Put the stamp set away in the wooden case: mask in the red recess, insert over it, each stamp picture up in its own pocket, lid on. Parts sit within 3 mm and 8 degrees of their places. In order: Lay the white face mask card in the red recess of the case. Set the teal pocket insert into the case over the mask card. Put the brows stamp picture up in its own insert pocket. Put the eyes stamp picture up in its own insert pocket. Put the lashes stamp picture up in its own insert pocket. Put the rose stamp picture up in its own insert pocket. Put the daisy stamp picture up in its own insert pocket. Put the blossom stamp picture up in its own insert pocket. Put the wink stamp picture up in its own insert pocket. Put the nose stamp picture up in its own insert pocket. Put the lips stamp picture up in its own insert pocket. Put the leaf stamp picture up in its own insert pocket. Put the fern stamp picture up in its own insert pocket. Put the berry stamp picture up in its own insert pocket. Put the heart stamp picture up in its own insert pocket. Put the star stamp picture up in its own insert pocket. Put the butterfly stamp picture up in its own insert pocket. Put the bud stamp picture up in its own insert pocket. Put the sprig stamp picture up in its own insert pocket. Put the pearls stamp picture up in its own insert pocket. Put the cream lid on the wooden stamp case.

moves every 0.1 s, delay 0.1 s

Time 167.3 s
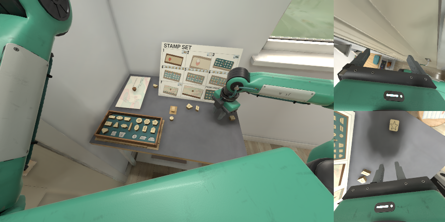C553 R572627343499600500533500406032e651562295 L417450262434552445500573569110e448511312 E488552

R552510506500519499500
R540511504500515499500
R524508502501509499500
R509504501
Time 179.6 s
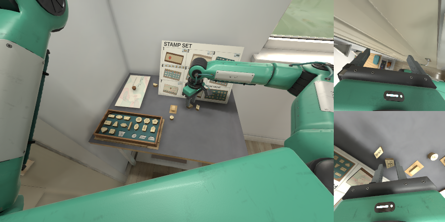C553 R534630365500600500424500436036e621566332 L417448262434552445500573569110e448509311 E488552

R498499498
hold
R499499499
hold
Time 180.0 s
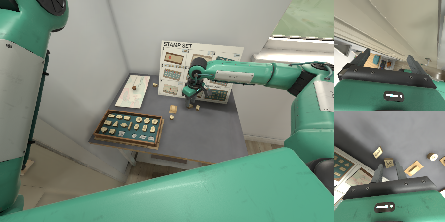C553 R534630365500600500424500435036e620566332 L417448262434552445500573569110e448509311 E488552

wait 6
R500502499501501500500
R500506499
R500510498
R499511499
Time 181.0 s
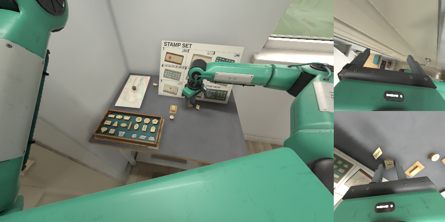C553 R534633365500600500423500436036e620567332 L417448262434552445500573569110e448509311 E488552

R499508499
R499504499500500500484
hold
hold
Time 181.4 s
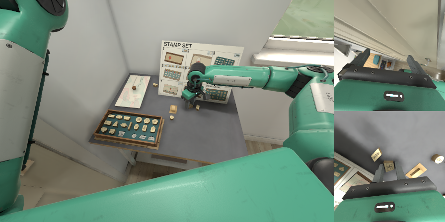C553 R534636365500600500423500436025e620568332 L417448262434552445500573569110e448509311 E488552

R500499499
R499498499
R496494497500499500494
R489487494500498500500
R475476486500494500500e484490512
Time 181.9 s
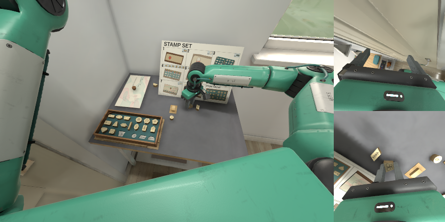C553 R532633364500600500424500435025e619568333 L417448262434552445500573569110e448509311 E488552

R460468479500491500500e473487519
R448472473500488500500e462490523 Le500501501
R442482469500487500500e453495525
R441492469500486500500e448498524
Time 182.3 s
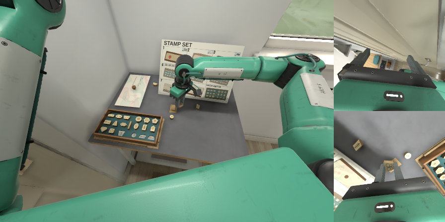C553 R512622354500600500436500424025e604563342 L417448262434552446500572569110e448509311 E488552

R440498468500486500500
R440498469500486501500
R441498468500486501500
R441500468500486501500
